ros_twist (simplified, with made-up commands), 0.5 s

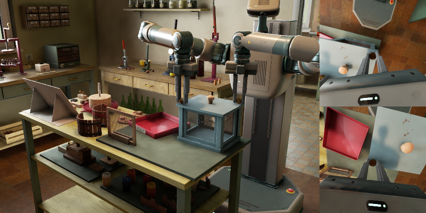R 574 -116 207, 0 0 -100, -6 100 0, 26. L 420 78 206, 0 0 -100, -37 93 0, 24. Base. Camera 1662 681 611, -72 -62 -31, -65 76 -1

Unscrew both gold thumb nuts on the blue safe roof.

right_twist: {linear: {x: 0.000, y: -0.001, z: 0.000}, angular: {x: 0.00, y: 0.00, z: 1.96}}
right_gripper: {position: 0.014}
left_twist: {linear: {x: 0.000, y: 0.001, z: 0.000}, angular: {x: 0.00, y: 0.00, z: 1.93}}
left_gripper: {position: 0.015}
cmd_vel: {linear: {x: 0.000, y: 0.000}, angular: {z: 0.000}}
